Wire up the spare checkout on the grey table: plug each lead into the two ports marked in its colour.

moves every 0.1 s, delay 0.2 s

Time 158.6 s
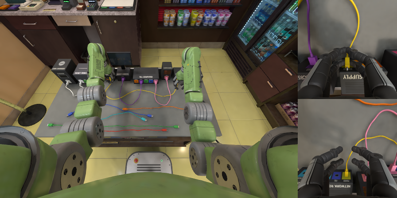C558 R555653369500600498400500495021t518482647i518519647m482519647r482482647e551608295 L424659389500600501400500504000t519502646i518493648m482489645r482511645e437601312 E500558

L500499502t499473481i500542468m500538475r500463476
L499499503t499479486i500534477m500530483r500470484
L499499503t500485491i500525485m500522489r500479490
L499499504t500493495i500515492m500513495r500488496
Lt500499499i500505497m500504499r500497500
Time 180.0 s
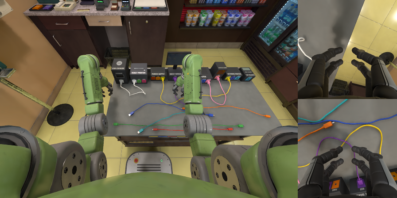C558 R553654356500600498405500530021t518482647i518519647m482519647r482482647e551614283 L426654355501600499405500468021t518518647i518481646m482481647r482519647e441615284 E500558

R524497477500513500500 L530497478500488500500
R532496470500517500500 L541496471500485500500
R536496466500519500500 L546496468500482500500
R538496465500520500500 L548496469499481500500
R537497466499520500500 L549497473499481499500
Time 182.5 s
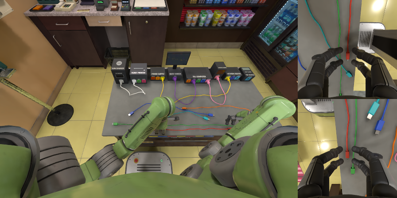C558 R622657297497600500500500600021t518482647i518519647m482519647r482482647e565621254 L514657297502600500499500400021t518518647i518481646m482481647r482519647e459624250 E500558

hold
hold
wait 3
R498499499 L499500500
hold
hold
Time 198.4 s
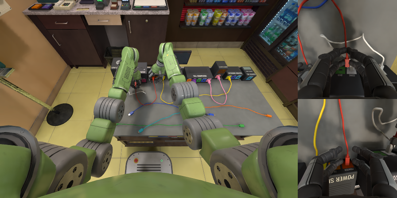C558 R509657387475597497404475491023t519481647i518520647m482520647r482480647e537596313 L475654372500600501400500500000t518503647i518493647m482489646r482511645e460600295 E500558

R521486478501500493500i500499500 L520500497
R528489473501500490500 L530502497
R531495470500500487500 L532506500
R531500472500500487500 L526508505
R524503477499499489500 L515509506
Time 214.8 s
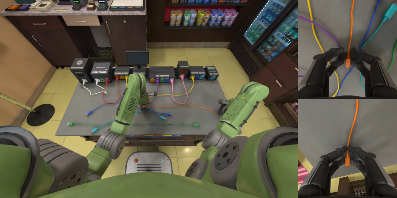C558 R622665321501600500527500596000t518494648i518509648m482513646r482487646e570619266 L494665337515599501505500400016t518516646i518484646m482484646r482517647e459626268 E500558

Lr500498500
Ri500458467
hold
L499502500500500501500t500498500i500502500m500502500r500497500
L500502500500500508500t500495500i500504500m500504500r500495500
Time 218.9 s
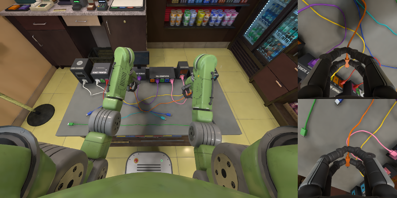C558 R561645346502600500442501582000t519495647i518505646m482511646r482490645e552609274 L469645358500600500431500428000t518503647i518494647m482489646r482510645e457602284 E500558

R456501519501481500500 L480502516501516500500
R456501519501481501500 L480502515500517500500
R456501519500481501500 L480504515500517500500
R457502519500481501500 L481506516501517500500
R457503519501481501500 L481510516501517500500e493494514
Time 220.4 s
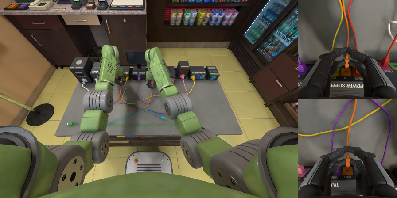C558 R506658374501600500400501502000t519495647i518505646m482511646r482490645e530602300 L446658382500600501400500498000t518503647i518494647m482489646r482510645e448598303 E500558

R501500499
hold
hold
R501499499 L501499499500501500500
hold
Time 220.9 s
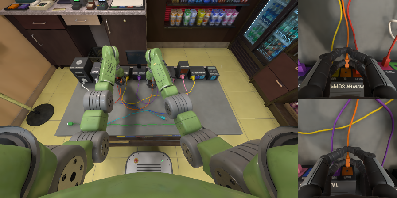C558 R506658375500600501400500500000t519495647i518505646m482511646r482490645e530602301 L446658382500600501400500499000t518503647i518494647m482489646r482510645e448598304 E500558

hold
hold
hold
R501499499 L501499498
R502499499 L502499498
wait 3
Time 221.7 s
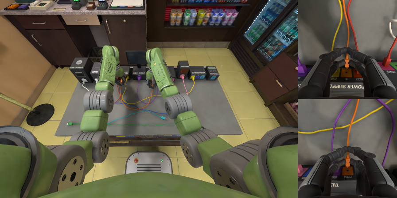C558 R507658375500600501400500500000t519495647i518505646m482511646r482490645e530602301 L446659382500600501400500500000t518503647i518494647m482489646r482510645e448598304 E500558

R502499501498498500500 L501498502498501500500
R502499504497496500500 L501497505496502500500
R502498506497496500500 L501498507496502500500
R502499505 L501499506497501500500
R502499504 L501498505
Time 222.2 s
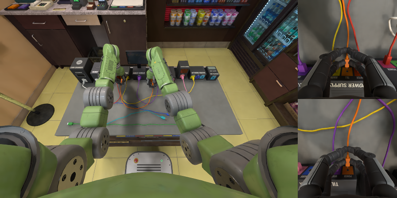C558 R507658377500600498400500496000t519495647i518505646m482511646r482490645e530601303 L447658384500600498400500501000t518503647i518494647m482489646r482510645e448596307 E500558

R501499503500500500500 L500498503
R501499503 L500498503
R501499503 L500499503
R501499504 L501498504
R500498505 L501498505
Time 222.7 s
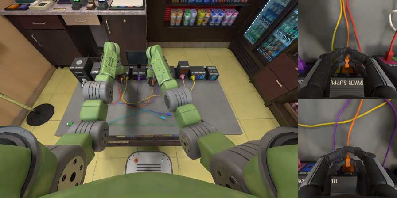C558 R508658379500600497400500495000t519495647i518505646m482511646r482490645e530598307 L447658387501600495400501502000t518503647i518494647m482489646r482510645e448592311 E500558

R501498506 L501498506
R501498506 L501499506
R501498507 L501498507
R501498508 L501498508
R502498508 L501497508
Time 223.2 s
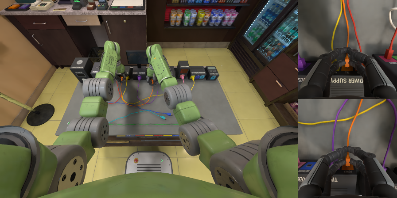C558 R507658382500600496400500495000t519495647i518505646m482511646r482490645e529596310 L447658389501600495400501502000t518503647i518494647m482489645r482510646e448591315 E500558

R502496508 L501496508
R501496510 L501496510
R501496511 L501496511
R502495511 L501496511
hold
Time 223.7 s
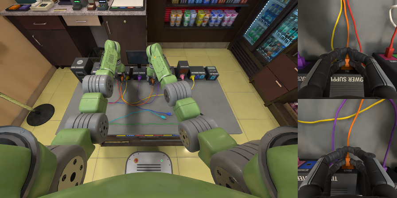C558 R507658384500600495400500496000t519495647i518505646m482511646r482490645e529594314 L447658391501600494400501501000t518503647i518494647m482489646r482511646e448589319 E500558

hold
hold
R501497506e500496502 L501497505e501511498
R501497502e500505495 L501498502
R501498499e501509491 L500498499
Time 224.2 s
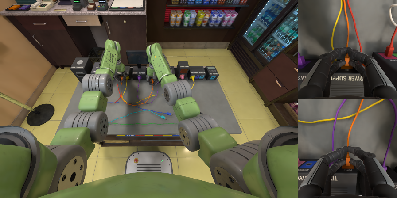C558 R507658384500600495400500496000t519495647i518505646m482511646r482490645e529594314 L447658392501600494400501501000t518503647i518494647m482489646r482511646e448588320 E500558

R501499496e501510494 L500498496
R501499496 L501498496
hold
L501498497
hold
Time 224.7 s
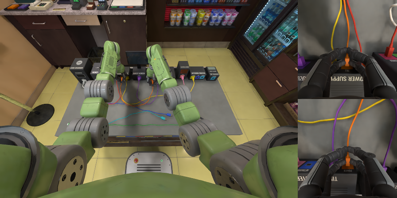C558 R507659381500600497400500495000t519495647i518505646m482511646r482490645e529598308 L446658388501600495400501502000t518503647i518494647m482489645r482510646e448594313 E500558

Ri500459468m500459472r500539473 Li500542467m500540472r500460472
R501499499t500522485i500469479m500468481r500530482 L501498499t500479486i500532478m500531481r500469481
R501499501t500503495i500493494m500489494r500510495 L500498501t500499496i500508493m500511495r500490495
Rt500488499i500511500m500505500r500494501 Lt500514500i500490500m500495501r500506501
R501498499t500486500i500515501m500507501r500491501 L500498499t500514500i500487500m500492501r500508501
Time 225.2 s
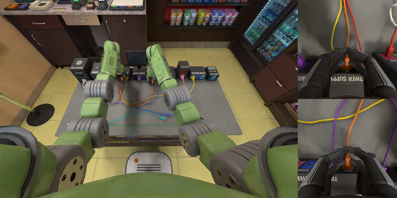C558 R507659381500600497400500495000t519495647i518505646m482512646r482490645e529598308 L446658389501600495400501502000t518503646i518494647m482489646r482511646e448594313 E500558

R501497498t500487501i500516502m500507501r500491501 L501497498m500492501r500509501
R500496497t500495501i500509501r500492501 L501496496r500505501
R500495496i500502500m500502500r500493501 L501494495m500499500r500501500
R501492493i500499500 L501491492
R501487486500503500500m500499500r500497501 L501486483500497501500
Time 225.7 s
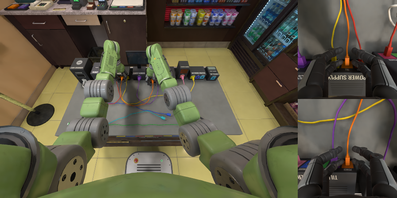C558 R507658381500600497400500495023t519481646i518520646m482519647r482481646e529597308 L446657388501600496400501502020t518518646i518482646m482480647r482519647e448593313 E500558

R500483478500506500500r500501500 L502483472500494501500
R499486468500511500500r500503500 L503486459501489500500
R499491462501515500500 L503492451501485500500
R498498459500517499500 L503498447500483500500
R498501462500516499500 L503502449500483500500
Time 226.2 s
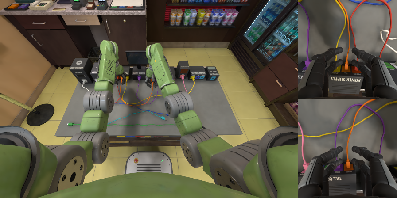C558 R507652371499600498400500507022t519481647i518519646m482519647r482480647e530600301 L447651376500600498400500491021t518518646i518481646m482481647r482519647e449598303 E500558

R499504471500513500500r500501500 L503505460499487500500
R499504480499509500500 L502506472499491500500
R500502490499505500500 L501504486499495500500
hold
hold
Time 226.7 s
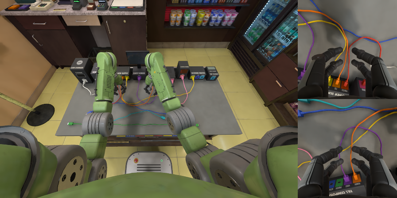C558 R506652357500600499404500529022t519481647i518519646m482518647r482481647e532608288 L448652357501600499405501468021t518518646i518481646m482481647r482519647e449607283 E500558

hold
B500499500
B500491500
B501477500
R503500499 B501462500
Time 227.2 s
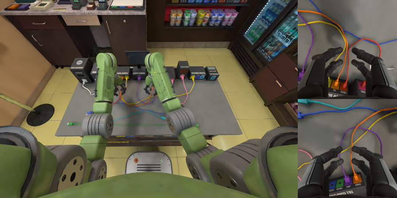C558 R506652356500600498405500530022t519481647i518519646m482518647r482482647e532608287 L448652356501600498405500468021t518518646i518481646m482481647r482519647e449607282 E500558

B501451499
B501446499
B501449499
B501459500
B501474500
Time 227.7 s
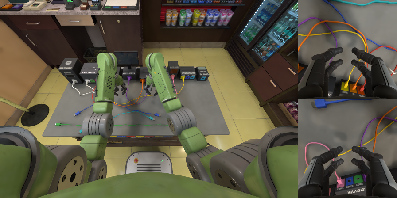C558 R506653356499600498405500530022t519481647i518519646m482518647r482482647e529609287 L448652356500600498405500468021t518518646i518481646m482481647r482519647e446607282 E500558

hold
hold
L496500499
hold
hold
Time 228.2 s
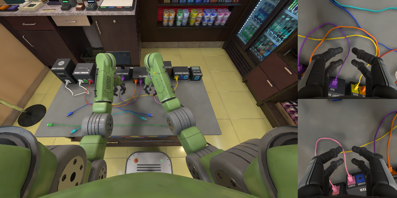C558 R505653356500600498404500530022t519481647i518519646m482518647r482482647e532609287 L447653356501600498405500468021t518518646i518481646m482481647r482519647e449608282 E500558

hold
hold
hold
hold
hold
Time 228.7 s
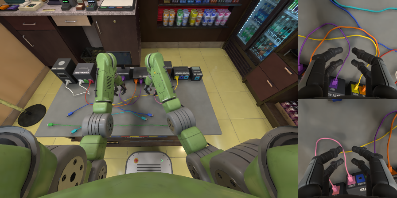C558 R506653356499600498404500530022t519481647i518519646m482518647r482482647e532609287 L448652356501600498405500468021t518518646i518481646m482481647r482519647e448607282 E500558

R499499496500503500500t500499500i500501500m500501500r500498500 L496499497500497500500t500502500i500499500m500499500r500501500
R499499493500507500500m500502500 L492498494500493500500
R498498488500512500500 L485497491500487500500
R496498484500516500500m500501500 L480497489500483500500
R494498482500518500500 L476497488500481500500
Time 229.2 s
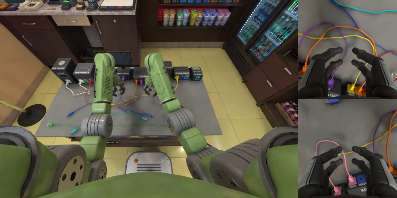C558 R505652355500600498407500536023t519480647i518520646m482519647r482480647e532609286 L446652355501600498408500461023t518520646i518480646m482480647r482520647e448608281 E500558

R494498482500519500500 L476497487500480500500
R495498483500520500500e501500488 L476497488500480500500e496503496
R496498484500519500500e501498493 L476497489500480501500e493501495
R496499483499519501500 L475497489500480501500
R496500483500519501500 L476498488500481500500
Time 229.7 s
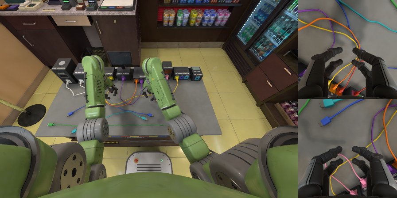C558 R503652346499600499424500565023t519480647i518520646m482520647r482480647e533612280 L433651349502600499427501432024t518520646i518480646m482480647r482520647e445610277 E500558

R496500483500519500500 L476498488500481500500
R496500483500519500500 L475499488499480500500
R496501484499519500500 L475499489499480500500
R496501484499519500500 L475499490500480500500
R496502484500519500500 L475499490500481500500
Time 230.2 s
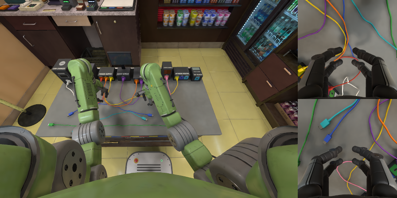C558 R500652338498600500450499587023t519480647i518520646m482520647r482480647e534616274 L420651344502600499455500411024t518520646i518480646m482480647r482520647e441611274 E500558

R497502484500519500500 L474500489500481501500
R498503484500519500500 L474500488500480501500
R497503484500519501500 L474501489500480500500
R497503484500519501500 L474501490500481500500
R498504484499518500500 L474503489500481500500
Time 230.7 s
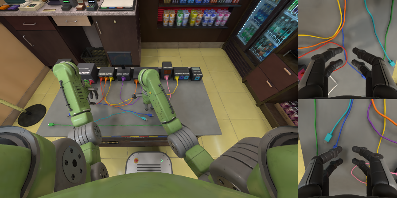C558 R498654330498600500483499599023t519480647i518520646m482520647r482480647e534620268 L406651339503600500490500401024t518520646i518480646m482480647r482520647e437613272 E500558

R498504485499518500500 L474503489500480501500
R498504485500518500500 L474503489500480501500
R499503488500514500500 L473503490500481500500
R500501492500508500500 L473503489500480500500
R501500496500504500500 L473503489500480500500
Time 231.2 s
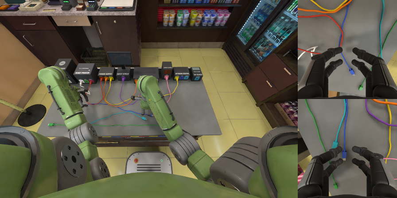C558 R496656323498600501516500599023t519480647i518520646m482520647r482480647e536623263 L392653334502600501525500403024t518520646i518480646m482480647r482520647e431616272 E500558

R501500498500502500500 L473503489500481501500
L473504489500481501500
L474504489500481501500
L480502491500486500500
L488500494500491500500
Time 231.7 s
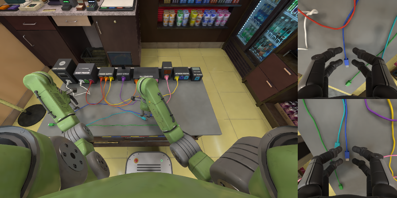C558 R496656321498600501522500598023t519480647i518520646m482520647r482480647e537623261 L378656329502600502557500418024t518520646i518480646m482480647r482520647e425618273 E500558

L494500497500495501500
L498499498
hold
L501499499500500500500
hold
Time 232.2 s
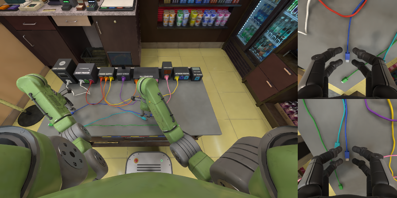C558 R497656321498600501521500598023t519480647i518520646m482520647r482480647e537623261 L372656327502600502567500425024t518520646i518480646m482480647r482520647e422619273 E500558

L500499499
hold
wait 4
L502499499
hold
hold
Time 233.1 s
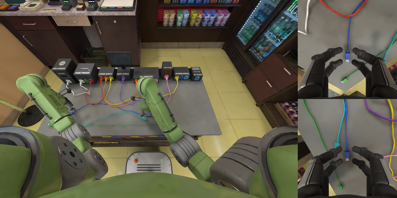C558 R497656321498600501521500598023t519480647i518520646m482520647r482480647e537623261 L372657327502600502567500426024t518520646i518480646m482480647r482520647e421619273 E500558

hold
R500503499501505503500 L501506499
R500507500501509505500 L501514499e502506498
R501510500502512506500 L501520498
R501513500502514507500 L501520498
R501515500502512506500 L501515499
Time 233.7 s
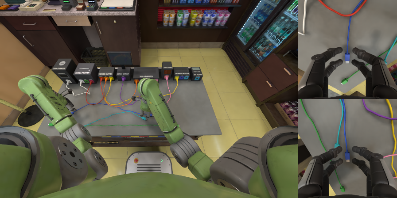C558 R496658322494600502528500596023t519480647i518520646m482520647r482480647e537626261 L372659327502600502567500425024t518520646i518480646m482480647r482520647e422620272 E500558

R501516500502509504500 L501510499
R501513499
R501508499
R501504499
hold
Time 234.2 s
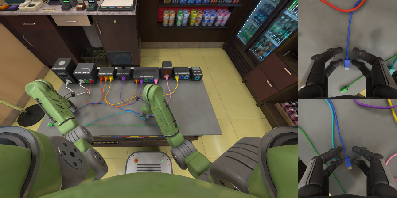C558 R496665322487599507544500590023t519480647i518520646m482520647r482480647e540637258 L372666326502600502567500425024t518520646i518480646m482480647r482520647e423624271 E500558

hold
R500502499498495495500t500503500i500498500m500498500r500502500 L500500499499500501500t500498500i500502500m500503500r500497500
R499502499496490490500t500505500i500496500m500496500r500504500 L500499499498500503500t500496500i500504500m500505500r500495500
R499502498495490490500t500505500i500496500m500496500 Li500504500m500505500r500495500
R499501498497492492500t500505500i500496500m500496500r500504500 Lt500496500i500504500m500505500r500495500
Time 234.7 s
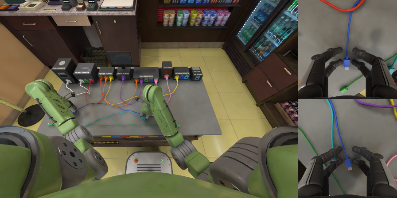C558 R496665322489599505542500591023t519481647i518520646m482520646r482480646e539636259 L372666326501600501567500425023t518520646i518480646m482480647r482519647e423624272 E500558

Rt500505500i500496500m500496500r500504500 Lt500496500i500505500m500505500r500495500
R501500498500498498500t500505500i500496500m500496500r500504500 Lt500496500m500501500r500499500
R501500499t500505500i500495500m500496500r500504500 Lt500496500i500505500
Rt500505500i500495500m500501500r500499500 Lt500496500i500505500m500500499r500500499
Rt500505500i500495500 Lt500496500i500505500
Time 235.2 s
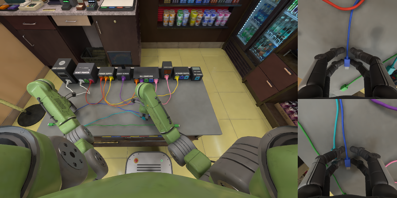C558 R496666322501600500532500595009t519489647i518514646m482515647r482485647e536630262 L372666326499600500567500425010t518513646i518487646m482485647r482515647e423624272 E500558

Rt500506500i500495500 Lt500496500i500505500
Rt500506500i500495500 Lt500496501i500505500
Rt500507499i500494500 L501499499t500496500i500506500
Ri500493499 Lt500494500i500507499
Rt500504498i500496498m500499500 Lt500493499i500508499
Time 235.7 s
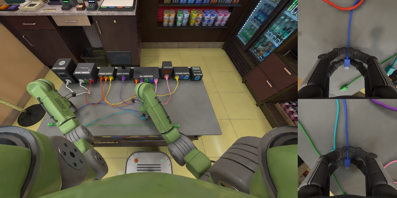C558 R495666322501600500531500595000t519493648i518509648m482516647r482484647e536630262 L372666326499600500567500425001t518508647i518492647m482484647r482515647e423624272 E500558

Rt500516492i500479489m500482493r500518493 Lt500496499i500505498m500501500r500499500
Rt500527483i500464476m500467482r500533482 Lt500484491i500523488m500519492r500481492
Rt500535475i500454464m500458471r500542471 Lt501473483i500538474m500535481r500465481
Rt500532477i500456466r500540473 Lt501465476i500547462m500543470r500457470
Rm500459472 Lm500542471
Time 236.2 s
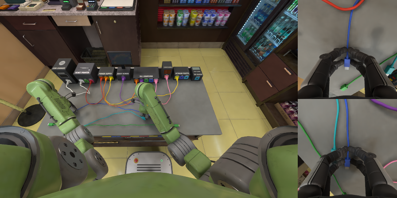C558 R495666322501600500531500595000t519496647i518507647m482513646r482487646e536630262 L372665326499600500567501425000t518507648i518492648m482486646r482514646e423624272 E500558

Lt500468478i500543465r500458471
hold
hold
hold
hold
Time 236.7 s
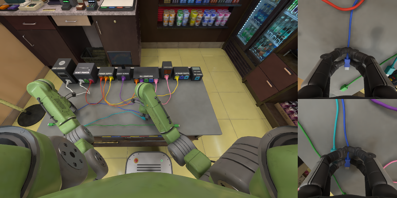C558 R496666322501600500531500595000t519497647i518507647m482513646r482488645e536630262 L372666326499600500567500425000t518505647i518496647m482487646r482513646e423624272 E500558

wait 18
R501500499
R502496499 L502495498
R504491498500498500500 L503490497500502500500
R509484497500495501500 L508484494500507500500
R515480496500491501500 L513480491500512500500
R523480497500489501500 L521480489500516500500
R529484498500487500500 L527482489500518500500
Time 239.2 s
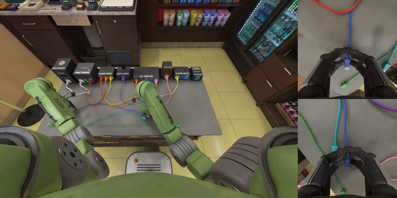C558 R498661321500600500527500596000t519497647i518507647m482513646r482488645e537628261 L374662324499600500562500421000t518505647i518496647m482487646r482513646e424622271 E500558

R536488501500487500500 L535487492500519499500
R542490504500488500500 L542490496500519499500
R547492508500489500500 L549492500499519500500
R549494509500489499500 L553494502499518500500
R550496510500489499500 L555496504500518499500
